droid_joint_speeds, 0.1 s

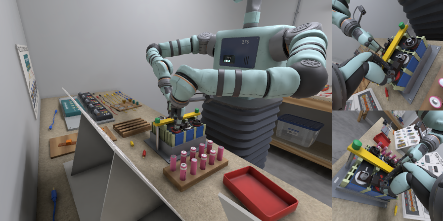R joints 69 51 -79 109 87 -49 16, 418 -52 123, 0 -2 -100, 33 94 -2, 9, tips 12 25 104, 14 55 105, 6 37 55. L joints 63 35 -59 76 128 -85 -42, 470 55 124, 0 0 -100, 34 94 0, 8, tips 12 -26 104, 15 -56 106, 5 -37 54. Torso joints 352. Base. Camera 822 482 378, -54 -77 -34, -82 57 2

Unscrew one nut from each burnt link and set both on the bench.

[-0.33, -0.22, 0.24, 0.50, -1.40, -1.47, 3.40, 0.94, 0.010, 0.034, -0.010, 0.008, -0.040, 0.000, 0.000, 0.000, 0.000, 0.46, -0.74, -0.15, -1.35, 1.07, -1.84, -1.33, 0.96, 0.001, -0.037, 0.000, 0.000, 0.040, 0.000, 0.000, 0.000, 0.000, -0.001, 0.000, 0.000, 0.00]
